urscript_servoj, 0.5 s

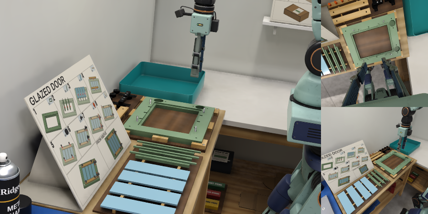R joints 5 8 -2 119 0 53 -7, 409 -50 1057, 0 -1 -100, 0 -100 1, 54. Torso joints 393. Base. Camera 198 1592 1534, 18 -92 -35, -97 -22 9
servoj([0.0931, 0.1326, -0.0341, 2.0842, -0.0035, 0.9211, -0.1234])
rq_move(155)
set_torso([0.393])
set_base([0.000, 0.000, 0.0000])

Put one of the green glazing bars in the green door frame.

servoj([-0.0888, 0.2578, 0.0600, 2.1102, -0.0179, 0.7714, 0.1613])
rq_move(236)
